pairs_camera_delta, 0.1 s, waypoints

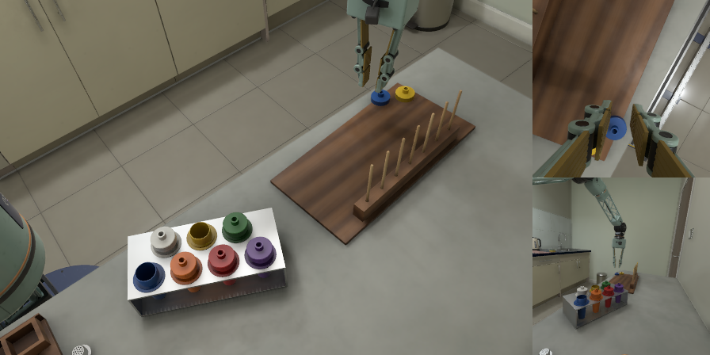R 242 -226 1054, 7 62 78, -83 -39 39, 29. Base. Camera 1633, -9 -61 -79

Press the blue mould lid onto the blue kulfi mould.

position x=+19 y=-8 z=+24 rotation rx=+0.2 ry=-0.9 rz=-3.0 | base forward=+0 left=+0 turn_left=+0.0
